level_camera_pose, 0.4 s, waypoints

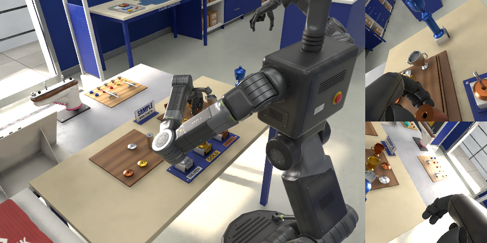R 381 550 1588, 0 100 1, -99 0 14, 69, tips 15 5 124, 23 89 126, 7 88 126, -10 40 66, -21 39 60. L 19 774 1174, -1 100 0, -39 0 -92, 25, tips 15 -27 124, 24 -67 125, 6 -66 125, -10 -42 56, -22 -41 51. Base. Camera 926, -3 58 82, 100 6 0
R595638647500600501401500514069t500500500i500500500m500500500r500500500l500500500 L505694543499600500461500408025t500500500i500500500m500500500r500500500l500500500 B500500500

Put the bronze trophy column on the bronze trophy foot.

L531688542500600499461499408010t502484496i498511497m500507498l501500500
